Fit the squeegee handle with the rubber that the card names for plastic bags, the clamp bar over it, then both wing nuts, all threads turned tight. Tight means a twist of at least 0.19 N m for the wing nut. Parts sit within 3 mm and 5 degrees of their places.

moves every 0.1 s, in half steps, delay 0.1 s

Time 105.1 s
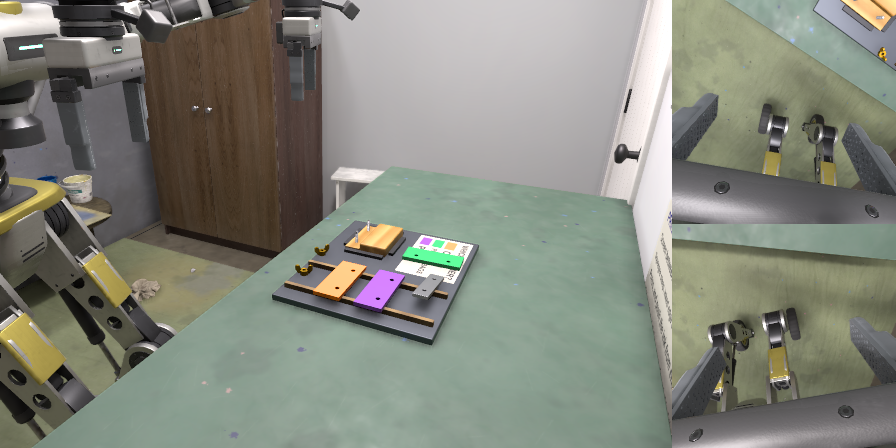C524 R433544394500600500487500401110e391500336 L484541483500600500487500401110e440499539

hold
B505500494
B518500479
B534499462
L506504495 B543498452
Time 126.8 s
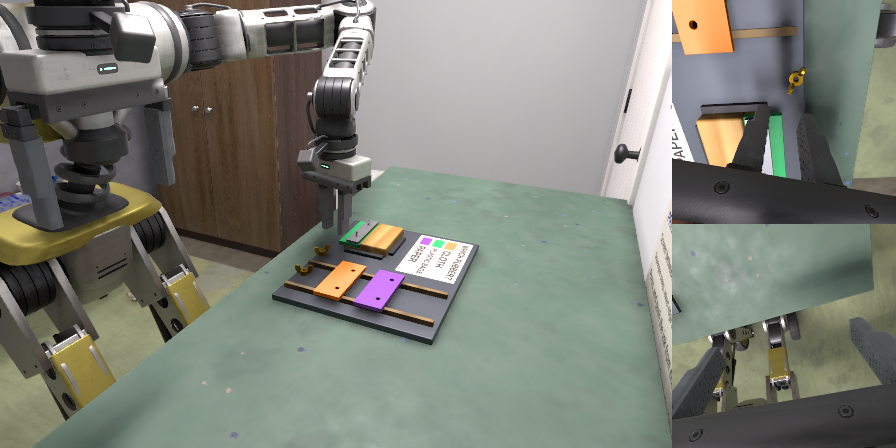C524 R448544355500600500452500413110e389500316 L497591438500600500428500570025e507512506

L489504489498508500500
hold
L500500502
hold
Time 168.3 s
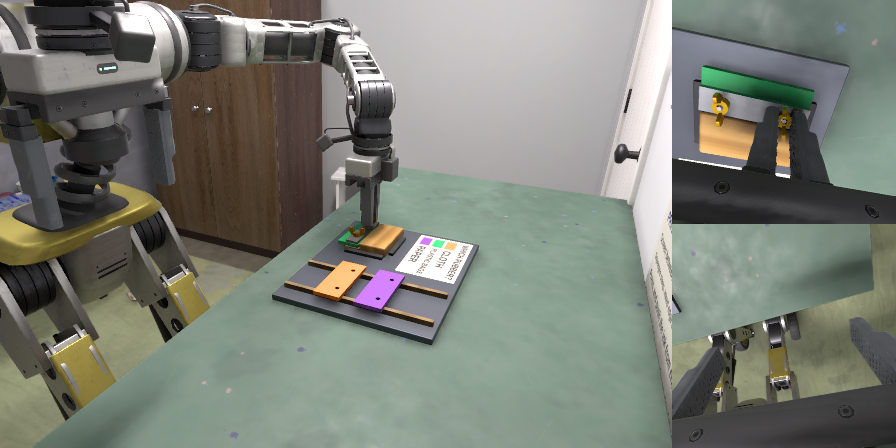C524 R448544355500600500452500412110e389500316 L514594455500600500565500576011e499522524

L500502502500622500500e502490498
L500502502502622500500
L500502502502624500500
L500502502500624500500
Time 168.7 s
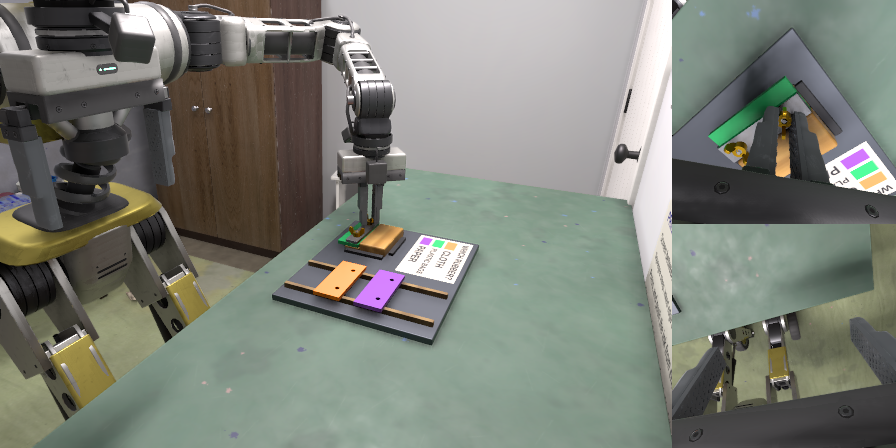C524 R448544355500600500452500412110e389500316 L514594455500600500600500508011e500521524

L500502502500622500500
L500502502500622500500
L500502502502624500500e502492500
L502502502502624500500
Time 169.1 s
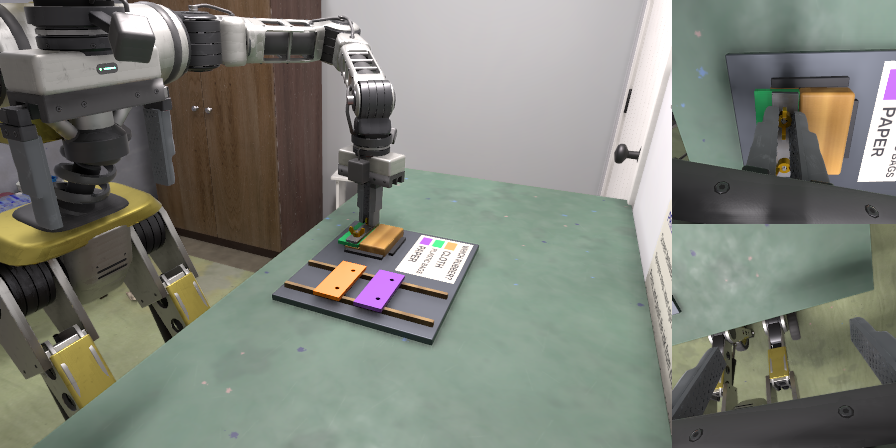C524 R448544355500600500452500413110e389500316 L514594455500600499569500427011e500521524

L502502502500622500500
L502502500500622500500
L502502500500624500500
L502502500500624500500e502496498
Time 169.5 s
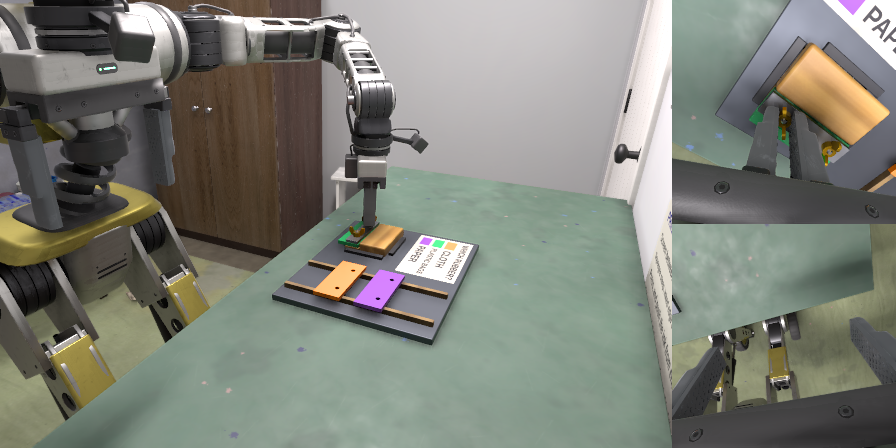C524 R448544355500600500452500412110e389500316 L514594455500600500486500401011e500520524

L502502500500622500500
L502502500500618500500
L500502500500592500500
L500502500500560500524e502494500
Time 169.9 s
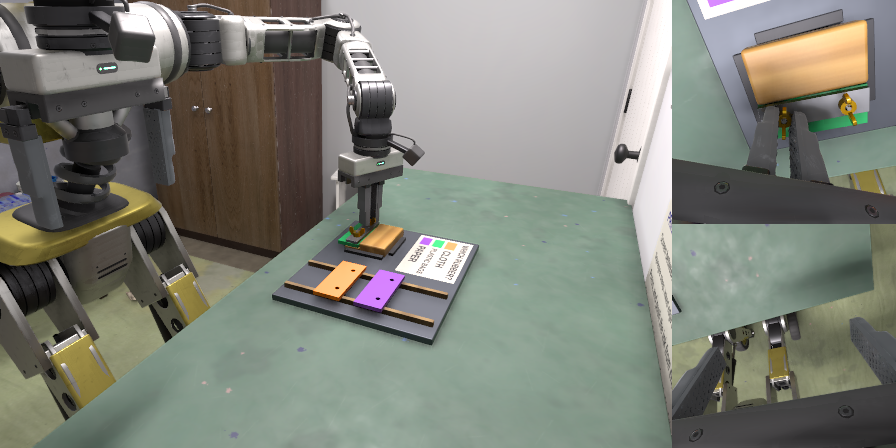C524 R448544355500600500452500412110e389500316 L514594455500600500414500449011e500520523

L500502500500528500500
hold
hold
L500498498500492500500
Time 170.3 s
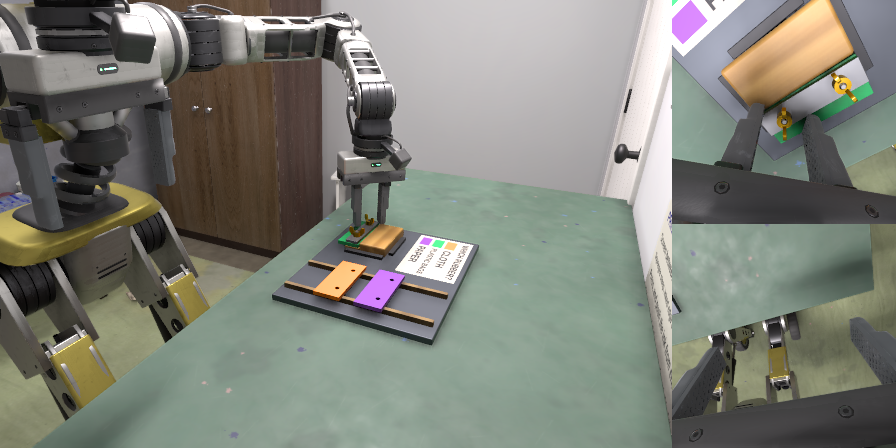C524 R448544355500600500452500412110e389500316 L514594455500600500404500474035e500519523

L500500498500454500500
L500500500500410498500
L500500502500388498500e498500504
L500500500500382500500
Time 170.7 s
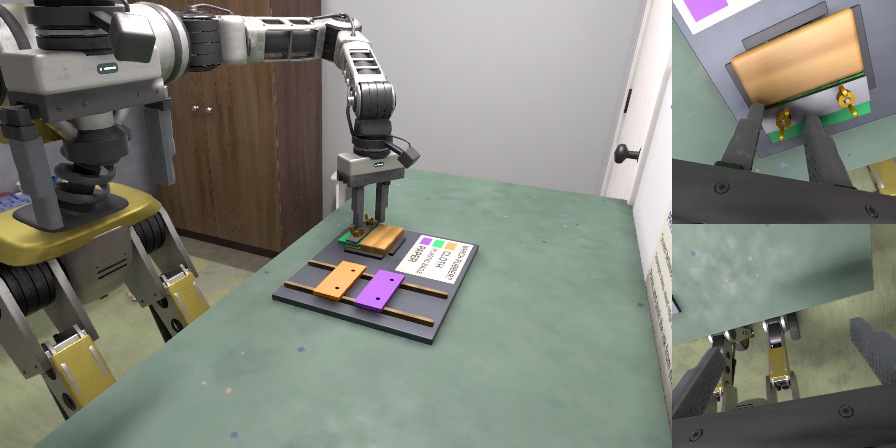C524 R448544355500600500452500412110e389500316 L514594455500600500417500444035e500520523

L502500500500382500500
L500500500500382500500
L500500500500382500500e500498502
L500500500500384500500
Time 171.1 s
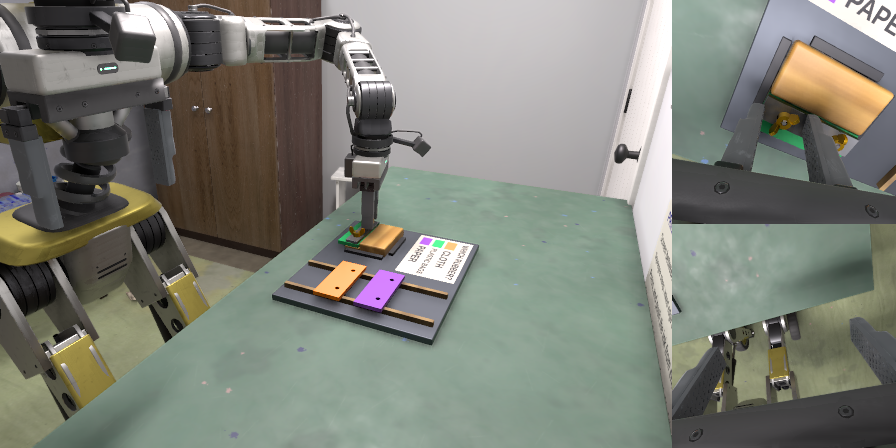C524 R448544355500600500452500412110e389500316 L514594455500600500499500400035e500520523

L500500500500384500500
L500500500500382500500
L500500500500382498500
L500500500500382498500e500500500
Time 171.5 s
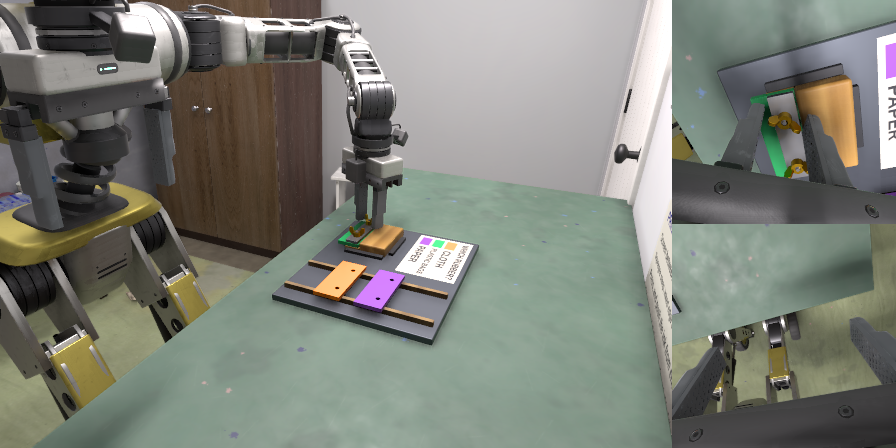C524 R448544355500600500452500412110e389500316 L514594455500600500567501426035e500521523

L500500500500382500500
L500500500498384500500
L500500500500384500500
L500500500500382500500e500496502
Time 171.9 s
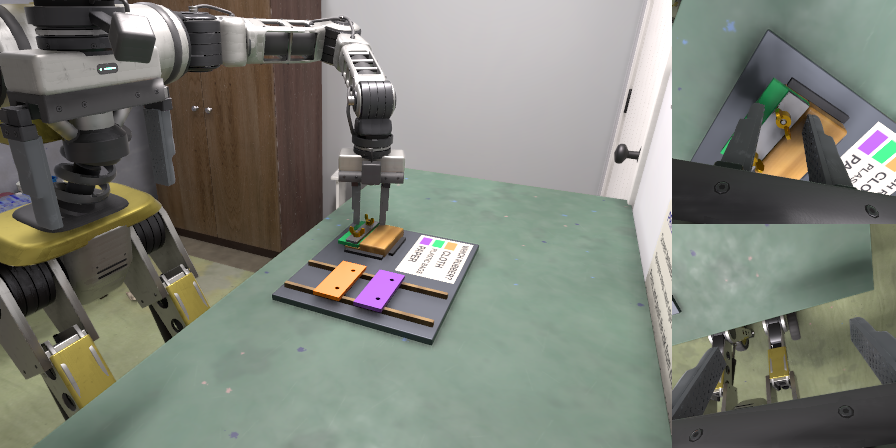C524 R448544355500600500452500412110e389500316 L514594455500600500600500503035e500521524

L500500500500382500500
L500500500500382500500
L500500500500384500500
L500500500500384500500
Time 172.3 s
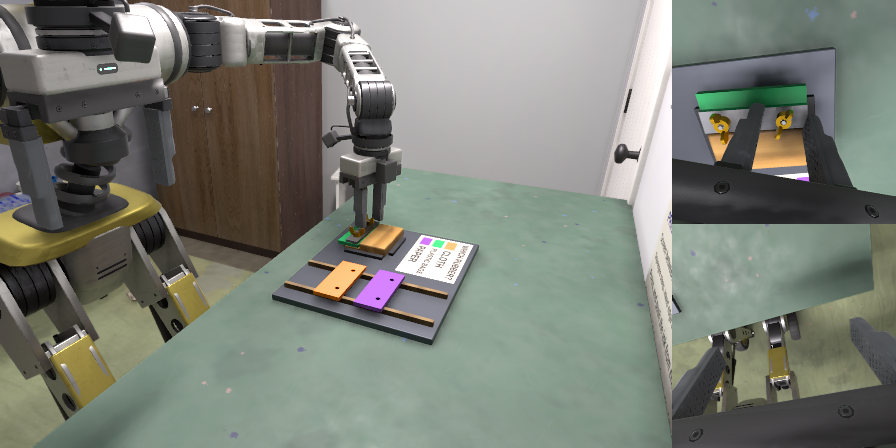C524 R448544355500600500452500412110e389500316 L514594455500600500563500577035e500521524

L500500500500382500500
L500500500500382500500e502498496
L500500500502382500500
L500500500500384500500
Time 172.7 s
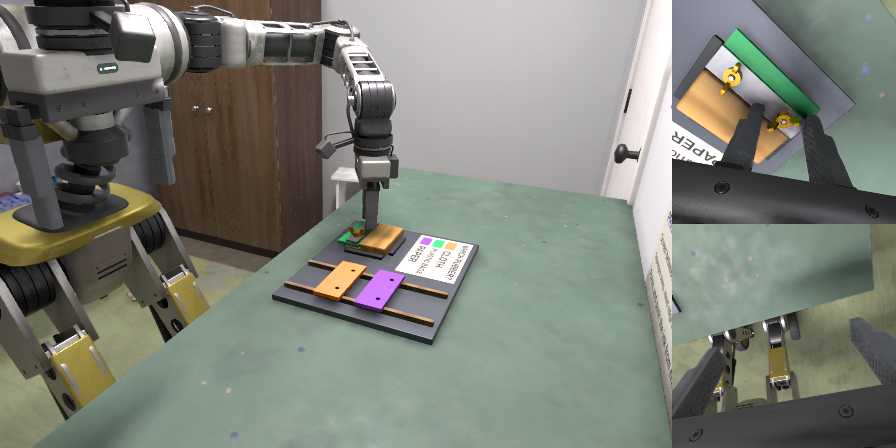C524 R448544355500600500452500412110e389500316 L514594455500600500483500599035e499522524

L500500500500384500500
L500500500500382500500
L500500500500382500500e500500500
L500500500500390500465
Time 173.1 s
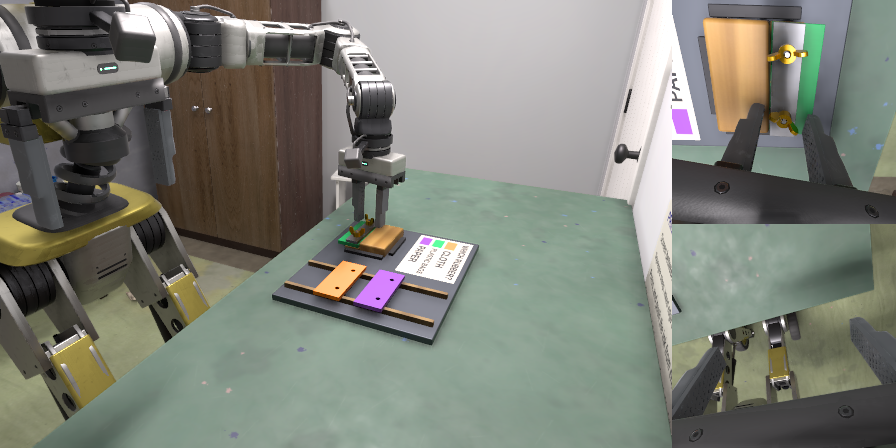C524 R448544355500600500452500412110e389500316 L514594455500600500409500542035e499523524

L500500500500430500500
L500502500500474500500
hold
hold
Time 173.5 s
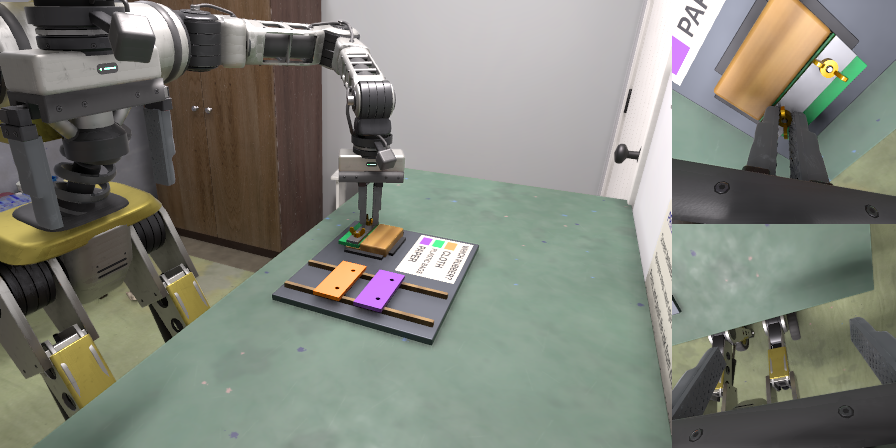C524 R448544355500600500452500412110e389500316 L514594455500600500400500502011e499523524

hold
L500502500500550500500
L500502500500600500500
L500502500500620500500e502494498
L500502500500622500500
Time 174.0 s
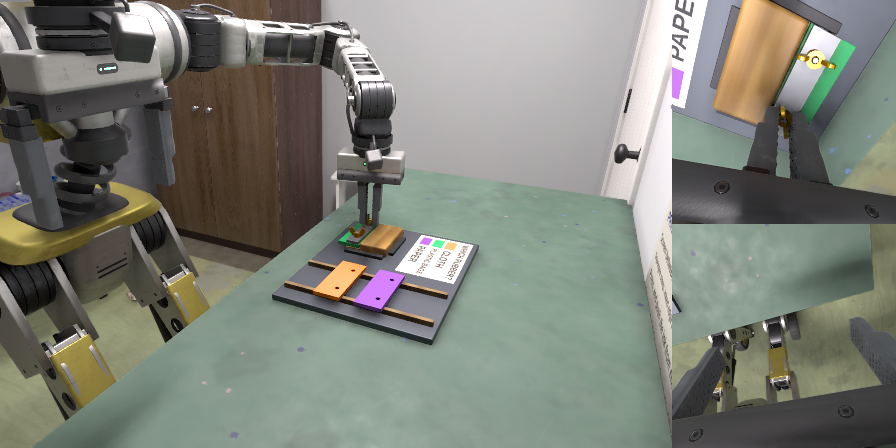C524 R448544355500600500452500412110e389500316 L514594455500600500407500536011e499523524

L500502500500624500500
L498502500500624500500
L498502500500622500500
L500502500500622500500e502492498
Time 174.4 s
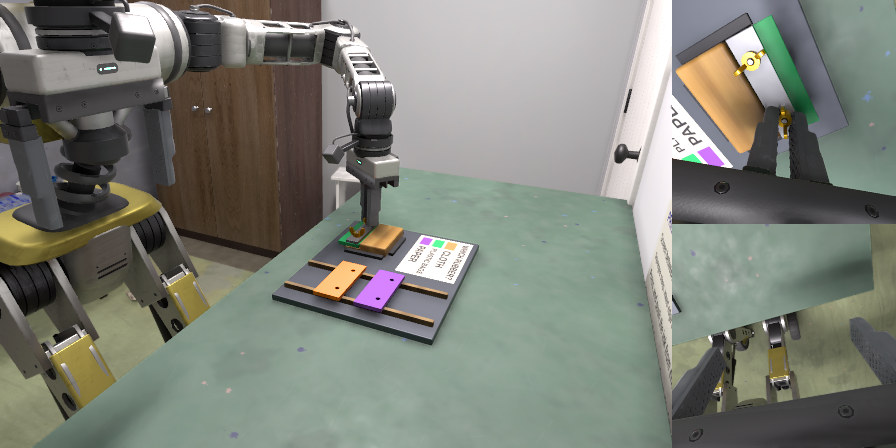C524 R448544355500600500452500412110e389500316 L514594455500600500470500595011e499523524

L500502500500624500500
L500502502500624500500
L500502502500624500500
L500502502500622500500
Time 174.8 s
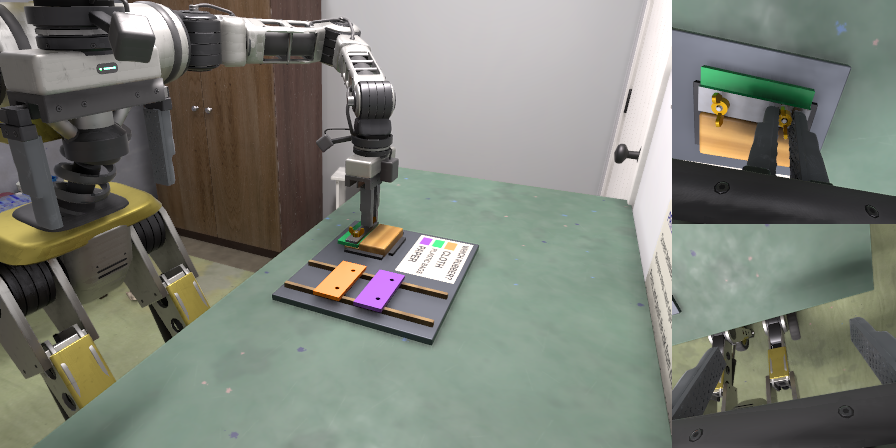C524 R448544355500600500452500412110e389500316 L514594455500600500556500583011e500522524

L500502502500622500500e502492498
L500502502500622500500
L502502502500624500500
L502502502500624500500
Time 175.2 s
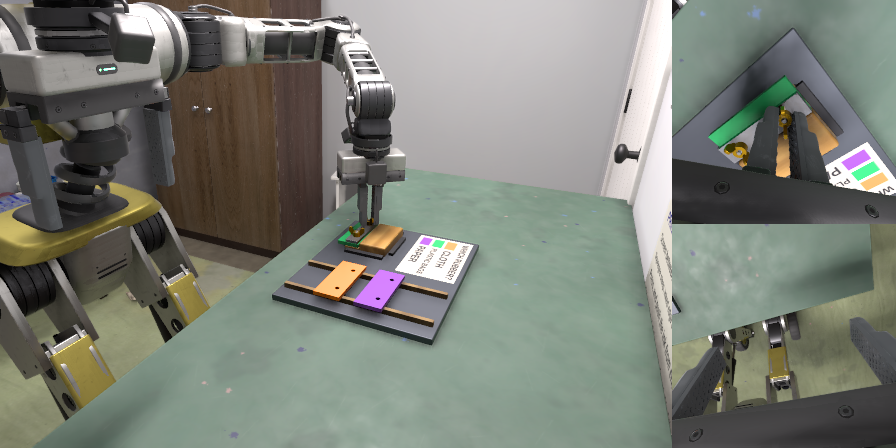C524 R448544355500600500452500413110e389500316 L514594455500600500600500508011e500521524

L502502502500622500500
L502502502500622500500e502492498
L502502502500624500500
L502502502500624500500
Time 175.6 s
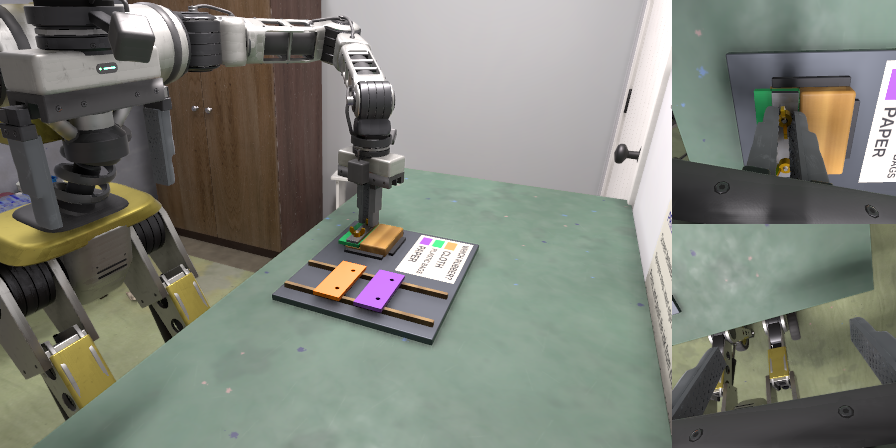C524 R448544355500600500452500412110e389500316 L514594455500600500569500427011e500520524

L502502502500622500500
L502502502500622500500
L502502500500622500500e502494500
L502502500500624500500
